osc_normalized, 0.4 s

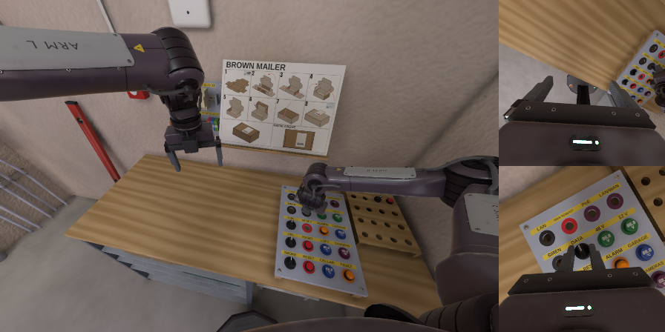R 482 -338 120, 35 -36 -87, -71 -70 0, 27. L 513 66 400, 0 0 -100, 0 -100 0, 110. Base. Camera 138 -16 733, 71 -13 -69, -18 -98 0

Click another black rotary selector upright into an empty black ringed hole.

[0.000, 0.004, -0.080, 0.000, 0.000, 0.000, 1.00, 0.000, 0.000, 0.000, 0.000, 0.000, 0.000, -1.00, 0.000, 0.000, 0.000]
